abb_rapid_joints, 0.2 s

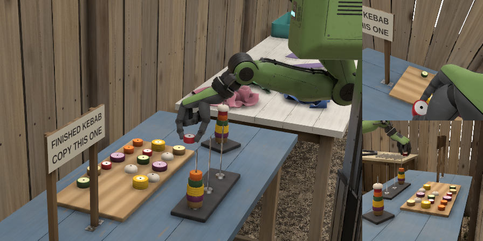R joints -31 9 138 -65 43, 331 -173 218, 16 30 -94, 88 -47 0, 14, tips 15 27 124, 15 68 125, 7 44 63, -10 42 56. Torso joints 925. Base. Camera 485 1280 802, -8 -93 -35, -100 8 3
MoveAbsJ [-31.1,9.3,137.6,-65.4,42.8], vmax, fine, tool0;
g_MoveTo 14.4;
Set_thumb [15.3,26.6,124.3];
Set_index [14.9,67.8,125.3];
Set_middle [6.7,44.3,63.1];
Set_ring [-9.9,42.5,56.3];
Set_torso [924.9];
Set_base [0.0,0.0,0.0];

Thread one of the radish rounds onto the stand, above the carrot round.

MoveAbsJ [-34.6,7.4,138.2,-62.4,40.0], vmax, fine, tool0;
g_MoveTo 0.3;
Set_thumb [15.2,35.1,122.5];
Set_index [16.0,59.1,123.4];
Set_middle [6.8,44.3,63.0];
Set_ring [-9.9,42.5,56.2];
Set_base [-0.2,0.0,0.0];
